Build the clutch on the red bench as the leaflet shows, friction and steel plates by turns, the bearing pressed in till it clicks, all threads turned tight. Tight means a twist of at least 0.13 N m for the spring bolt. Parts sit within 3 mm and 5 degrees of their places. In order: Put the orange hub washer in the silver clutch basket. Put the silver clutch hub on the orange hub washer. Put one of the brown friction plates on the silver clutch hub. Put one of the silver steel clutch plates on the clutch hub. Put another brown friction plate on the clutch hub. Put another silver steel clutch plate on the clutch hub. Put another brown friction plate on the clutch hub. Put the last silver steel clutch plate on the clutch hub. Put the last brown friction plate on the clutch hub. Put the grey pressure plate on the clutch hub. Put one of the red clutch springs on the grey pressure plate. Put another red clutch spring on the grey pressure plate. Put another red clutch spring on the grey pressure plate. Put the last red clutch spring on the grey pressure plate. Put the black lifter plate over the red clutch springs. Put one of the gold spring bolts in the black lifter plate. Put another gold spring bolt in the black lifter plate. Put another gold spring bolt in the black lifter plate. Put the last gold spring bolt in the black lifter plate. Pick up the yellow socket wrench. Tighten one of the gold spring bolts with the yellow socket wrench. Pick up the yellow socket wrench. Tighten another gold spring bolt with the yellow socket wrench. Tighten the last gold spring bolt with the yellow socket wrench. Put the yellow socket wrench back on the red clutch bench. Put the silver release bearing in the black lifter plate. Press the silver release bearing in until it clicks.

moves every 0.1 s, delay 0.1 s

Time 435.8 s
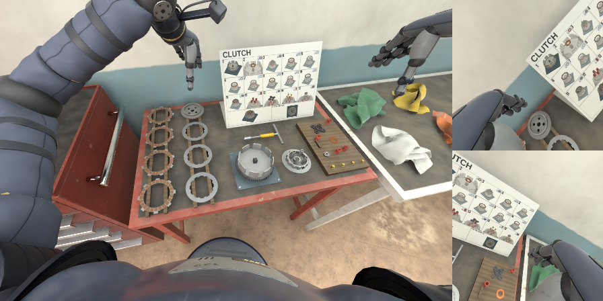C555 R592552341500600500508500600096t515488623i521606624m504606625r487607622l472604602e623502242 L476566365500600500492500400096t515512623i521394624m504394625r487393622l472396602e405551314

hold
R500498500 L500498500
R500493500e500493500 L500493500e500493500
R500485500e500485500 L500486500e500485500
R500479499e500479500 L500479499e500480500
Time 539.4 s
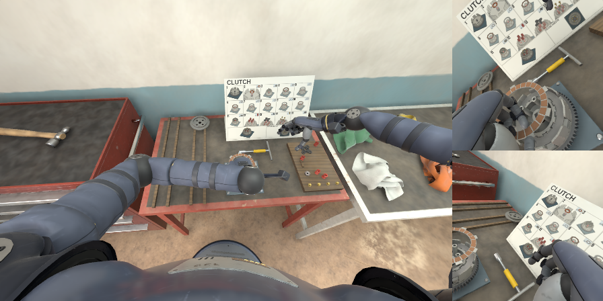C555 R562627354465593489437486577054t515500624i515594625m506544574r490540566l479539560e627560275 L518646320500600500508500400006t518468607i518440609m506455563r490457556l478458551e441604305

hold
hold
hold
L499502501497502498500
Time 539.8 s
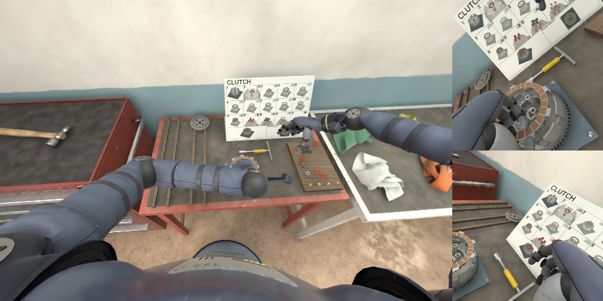C555 R562627354465593489437486577054t515500624i515594625m506544574r490540566l479539560e627560275 L519647320500600500508500400006t518468607i518440609m506455563r490457556l478458551e441604305

L499505501495503496500
L499505501494503495500
L499505500495502495500
L499505501497501497500
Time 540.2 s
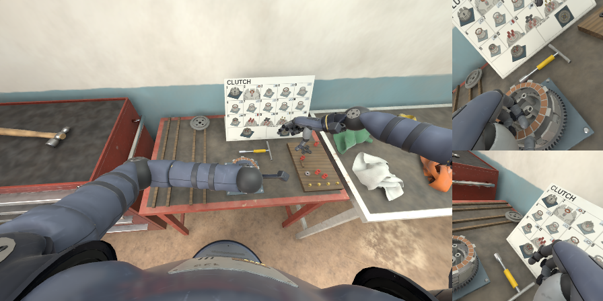C555 R562627354465593489437486577054t515500624i515594625m506544574r490540566l479539560e627560275 L519649320506599492503492400006t518468607i518440609m506455563r490457556l478458551e436605304

L499507500
L500507500
L500507500
L500504500
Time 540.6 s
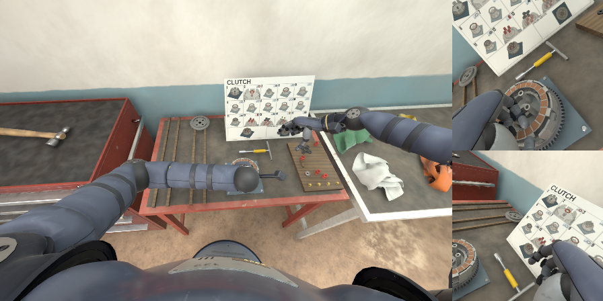C555 R562627354465593489437486577054t515500624i515594625m506544574r490540566l479539560e627560275 L519652320507599491503491400006t518468607i518440609m506455563r490457556l478458551e435606303

hold
hold
Lt499495498i501506497
Lt500499500i500501500
Lt500502500i500498500
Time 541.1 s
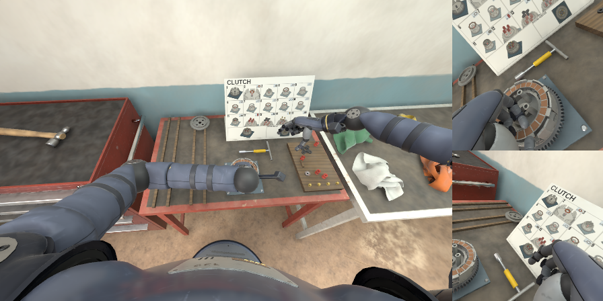C555 R562627354465593489437486577054t515500624i515594625m506544574r490540566l479539560e627560275 L519652320507599491503491400006t518468607i518440609m506455563r490457556l478458551e435606303

Lt501504501i500497500
Lt500505500i499495500
Lt499505499i499492499m500501504r500502503l500500502
Lt499503499i499494499m500500506r500502506l501502505
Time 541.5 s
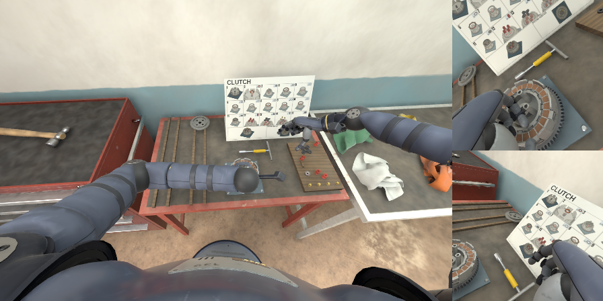C555 R562627354465593489437486577054t515500624i515594625m506544574r490540566l479539560e627560275 L519652320507599491503491400012t518473607i517436609m506455563r490458556l478458551e436606303

Li500497499r500502506l501503504
Lm500500504r500500503l501502504
Lm500500504r500500502l500500503
Lm500500505r500500502
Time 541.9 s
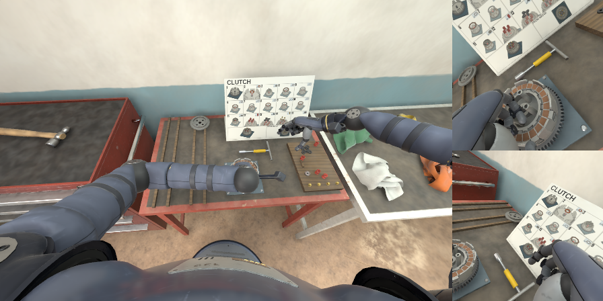C555 R562627354465593489437486577054t515500624i515594625m506544574r490540566l479539560e627560275 L519652320507599492503491400016t517475607i517431608m506456570r490460563l479461557e436606303

Lm500500506l500500502
L499494500m500500506r500500502e500495504
L499483502m500500505r500500502
L494478512m500500501
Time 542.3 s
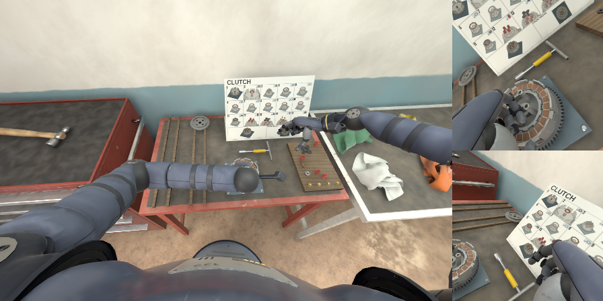C555 R562627354465593489437486577054t515500624i515594625m506544574r490540566l479539560e627560275 L519650320506599492503491400016t517475607i517431608m506456577r490460565l478461559e435604304

L485482526m500500498
L476490538501499501500l500500501
L473496544m500500498e476484507
L473500545501500501500m500500498e477484506
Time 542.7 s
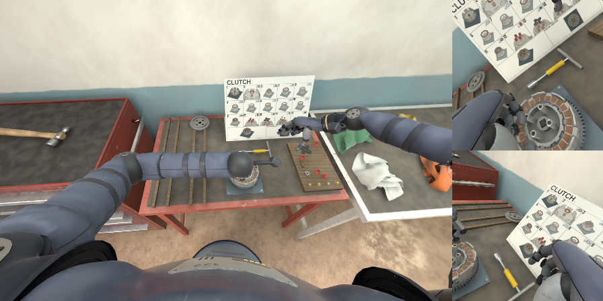C555 R562627354465593489437486577054t515500624i515594625m506544574r490540566l479539560e627560275 L512644332506600492504492400016t517475607i517431608m506456576r490460566l478461560e428598307

L474500545502500501500e480486504
L474500545502499501500e483488503
L473500545502499501500e485488502
L472499545502499501500e487489502
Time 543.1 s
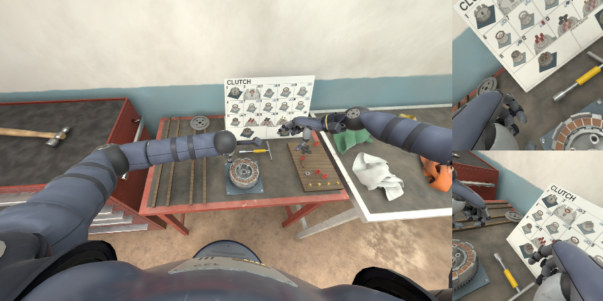C555 R562627354465593489437486577054t515500624i515594625m506544574r490540566l479539560e627560275 L500644352504600494505494400016t517475607i517431608m506456574r490460566l478461560e420593309

L473500545502499501500e490489503
L473500545
L473500545502499501500
L473500545
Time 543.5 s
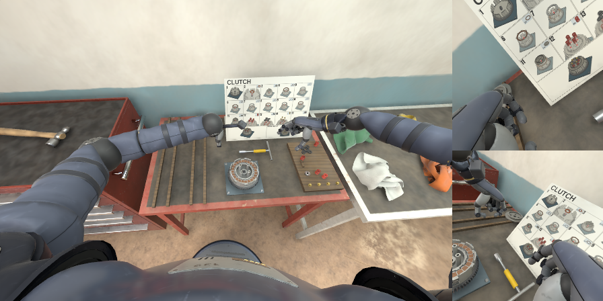C555 R562627354465593489437486577054t515500624i515594625m506544574r490540566l479539560e627560275 L489644371503600496506496400016t517475607i517431608m506456574r490460566l478461560e417588310

L474500545502500501500
L474501545502500501500
L474503544502499501500
L475506542502499501500e513492508
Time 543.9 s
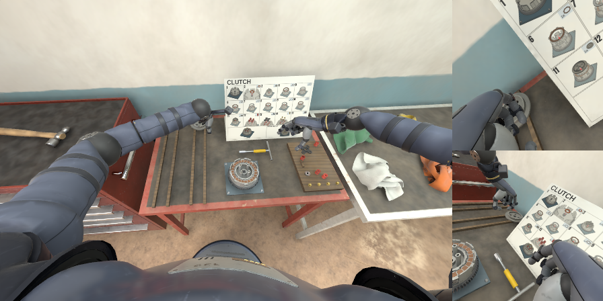C555 R562627354465593489437486577054t515500624i515594625m506544574r490540566l479539560e627560275 L477644391501600498506498400016t517475607i517431608m506456574r490460566l478461560e420586312

L477509539
L479513537
L481517534
L483516529
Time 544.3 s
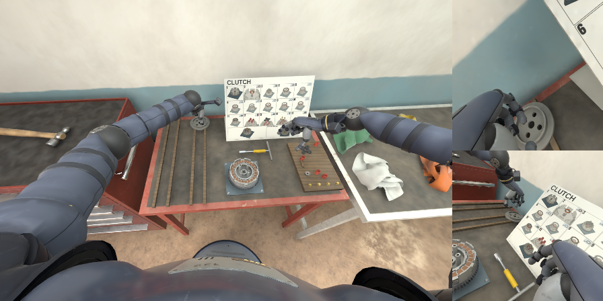C555 R562627354465593489437486577054t515500624i515594625m506544574r490540566l479539560e627560275 L467649407501600498507498400016t517475607i517431608m506456574r490460566l478461560e430584316

L487514522
L493510514
hold
L500501501
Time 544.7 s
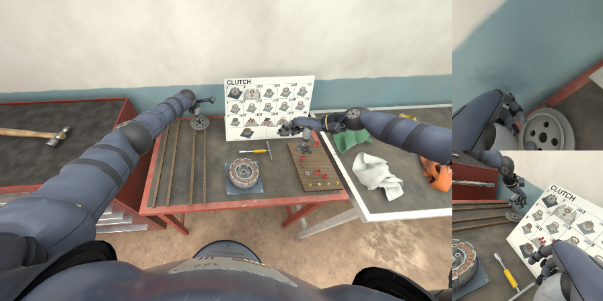C555 R562627354465593489437486577054t515500624i515594625m506544574r490540566l479539560e627560275 L462654416501600499507499400016t517475607i517431608m506456574r490460566l478461560e441582318

hold
hold
L501500500
Rt500497501i500503500
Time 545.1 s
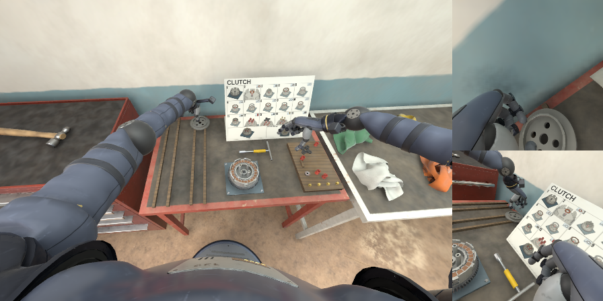C555 R562627354465593489437486577054t515500624i515594625m506544574r490540566l479539560e627560275 L462654416501600499507499400016t517475607i517431608m506456574r490460566l478461560e442583318

Rt500492501i500507500
Rt500490500i500510499
Rt500492498
Rt500496499i500503499
